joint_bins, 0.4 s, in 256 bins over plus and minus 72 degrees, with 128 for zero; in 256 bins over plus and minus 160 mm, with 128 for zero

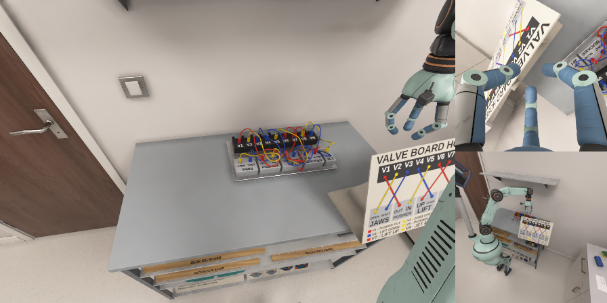R joints 35 19 72 -4 90 -45, 389 -302 1186, -19 -6 -98, 96 18 -20, 34, tips 0 -25 146, 22 12 147, -21 12 146. Torso joints 274. Base. Camera 52 202 1523, 67 -7 -74, -10 -99 0

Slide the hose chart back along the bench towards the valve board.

139 157 83 127 146 119 61 128 128 128 128 128 128 128 128 128 128 128 128 128
